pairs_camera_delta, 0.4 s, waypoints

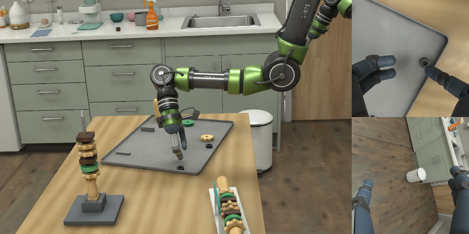R 482 -310 1979, -42 28 86, 15 -92 37, 126, tips 0 -75 146, 12 74 147, -12 74 147. L 16 113 1499, 24 89 37, -3 39 -92, 43, tips 0 31 129, 12 -30 131, -12 -30 131. Base. Camera 675, -6 -93 -35

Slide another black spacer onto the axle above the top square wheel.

R: position x=+0 y=+0 z=+0 thumb thumb_x=+0 thumb_y=+0 thumb_z=+0 index index_x=+0 index_y=+0 index_z=+0 middle middle_x=+0 middle_y=+0 middle_z=+0 | L: position x=+2 y=+8 z=+4 rotation rx=+0.2 ry=+0.0 rz=-0.2 grip=-1 thumb thumb_x=+0 thumb_y=+0 thumb_z=+0 index index_x=+0 index_y=+0 index_z=+0 middle middle_x=+0 middle_y=+0 middle_z=+0 | base forward=+0 left=+0 turn_left=+0.0
